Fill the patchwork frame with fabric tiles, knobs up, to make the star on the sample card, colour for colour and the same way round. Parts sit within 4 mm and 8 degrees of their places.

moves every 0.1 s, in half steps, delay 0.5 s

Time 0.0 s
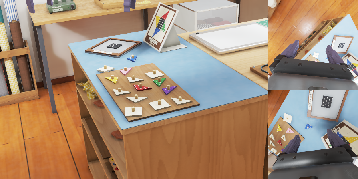C526 R487606693489599493524509597094e566519701 L393590660498599513560491579094e391496582

hold
B499500502
B498499507
B496498513
B494498520
B491497527
B489496534
B488495540
B486495545
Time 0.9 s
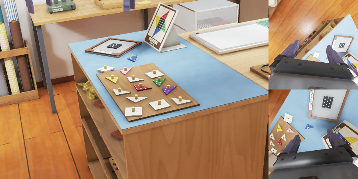C526 R486606691489599493522509597094e565519701 L392590656498599513558491581094e392496578

B484494550
B482493556
B481492561
B480492565
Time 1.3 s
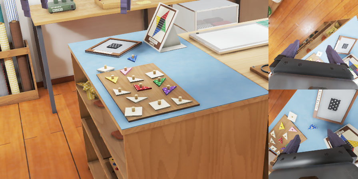C526 R481606682489599492512509599094e558519700 L391590638497599512550491586094e398496561

B479492569
B478491573
B476490576
B476490578
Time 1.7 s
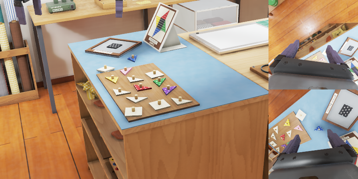C526 R474606666491599490494509599094e547519697 L393590607495599512534491593094e413496532

B475490580
B475489581
B475489582
B475489582
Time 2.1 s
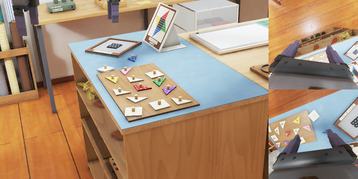C526 R469606644493599488472509596094e534519690 L403589569492599510513491599094e440496500

B475490582
B475490581
B475490580
B476490578
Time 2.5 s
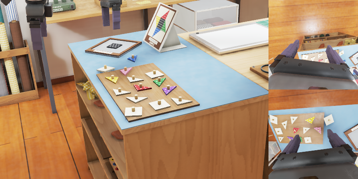C526 R470606619497599487449509586094e521519680 L425590529490599508488491599094e478496472

B477490575
B477491572
B478491569
B480492565
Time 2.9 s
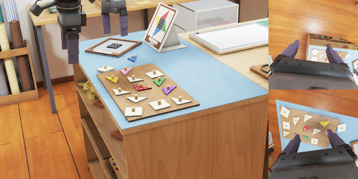C526 R477606594500599487430509570094e511519666 L456589496488599505463491593094e521496454

B482493561
B483493555
B484494550
B486495545
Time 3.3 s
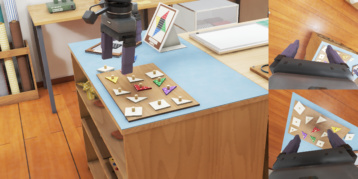C526 R489606574503599487416509553094e506519652 L490589474487599502443491582094e563496448

B488495539
B490496533
B491497527
B493498520
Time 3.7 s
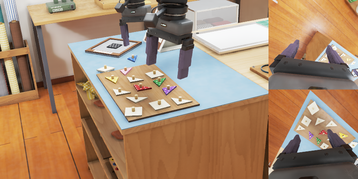C526 R500606561505599488408509537094e503519640 L519590463487599500430491571094e596496449

B496499513
B498499506
hold
hold
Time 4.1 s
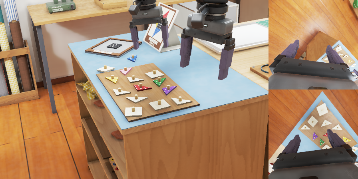C526 R508606554506599488404509527094e503519633 L538590458487599499423491563094e615496453

hold
hold
hold
hold
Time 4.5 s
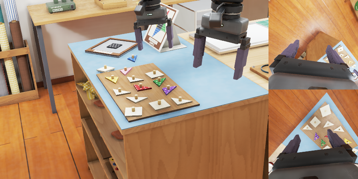C526 R510606553507599488404509525094e503519632 L542590458487599498421491561094e620496455

R500508500e500508500 L500508500e500508500
R500522500e500522500 L500522500e500522500
R502538500e500536500 L500538500e500536500
R500548500e502544500 L500548500e500544500
R500552500e502546500 L500552500e500548502
R500544500e500542500 L500546502e500544500
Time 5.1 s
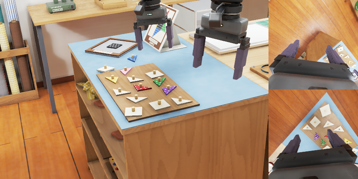C526 R510606553507599488404509525094e503519632 L542590457487599498421491561094e620497455

R500542500e500542500 L500542500e500542500
R498544500e500542500 L500542498e500542500
R500542500e500542500 L502540500e500542500
R500540500e500542500 L500540502e500542500
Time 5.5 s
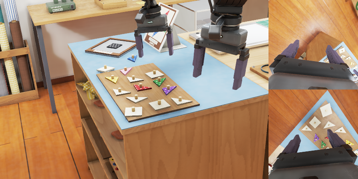C526 R510616553507599488404509525094e504528632 L542599457487599498421491561094e620506455

R500540500e500542502 L500542500e500542500
R500540502e500542502 L500542500e500540500
R500534500e498538502 L500534500e500536498
R500522500e496530502 L500520500e502528498
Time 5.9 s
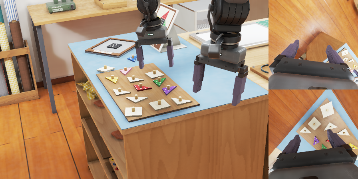C526 R510626553507599488404509525094e504538631 L542609457487599498421491561094e620516455

hold
hold
hold
hold
